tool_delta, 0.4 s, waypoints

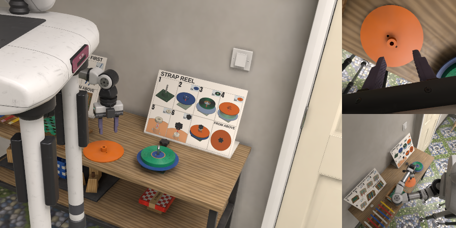R -191 767 1359, 1 100 0, 92 -1 38, 50. Base. Camera 872, 4 44 90, 100 -9 0

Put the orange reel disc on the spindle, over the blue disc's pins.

R515486538500500497500 B500500500
